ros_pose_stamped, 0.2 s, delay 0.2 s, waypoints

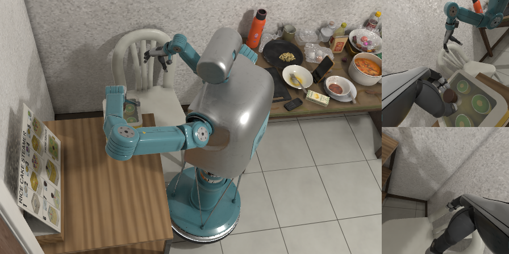R 480 -200 132, 0 0 -100, 100 0 0, 96, tips 15 -12 123, 21 106 124, 4 106 125. L 437 166 235, 0 1 -100, -52 86 1, 38, tips 15 -20 125, 24 -73 125, 7 -73 125. Base. Camera -187 1049 1624, 18 -55 -81, -88 -46 12
right_pose: {position: {x: 0.4799, y: -0.2005, z: 0.1323}, orientation: {x: -0.707, y: -0.707, z: 0.000, w: 0.000}}
right_gripper: {position: 0.0960}
right_thumb: {thumb_x: 0.0150, thumb_y: -0.0120, thumb_z: 0.1231}
right_index: {index_x: 0.0212, index_y: 0.1056, index_z: 0.1243}
right_middle: {middle_x: 0.0040, middle_y: 0.1063, middle_z: 0.1253}
left_pose: {position: {x: 0.4368, y: 0.1665, z: 0.2346}, orientation: {x: 0.267, y: -0.964, z: -0.004, w: 0.000}}
left_gripper: {position: 0.0378}
left_thumb: {thumb_x: 0.0154, thumb_y: -0.0204, thumb_z: 0.1245}
left_index: {index_x: 0.0242, index_y: -0.0731, index_z: 0.1254}
left_middle: {middle_x: 0.0067, middle_y: -0.0732, middle_z: 0.1254}
base: {forward: 0.0000, left: 0.0000, turn_left: 0.000}

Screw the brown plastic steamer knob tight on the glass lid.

right_pose: {position: {x: 0.4797, y: -0.2006, z: 0.1323}, orientation: {x: -0.707, y: -0.707, z: 0.000, w: 0.000}}
left_pose: {position: {x: 0.4353, y: 0.1657, z: 0.2355}, orientation: {x: 0.399, y: -0.917, z: 0.000, w: 0.002}}
left_thumb: {thumb_x: 0.0157, thumb_y: -0.0199, thumb_z: 0.1245}
left_index: {index_x: 0.0242, index_y: -0.0732, index_z: 0.1254}
left_middle: {middle_x: 0.0067, middle_y: -0.0733, middle_z: 0.1254}
base: {forward: 0.0000, left: -0.0001, turn_left: 0.000}
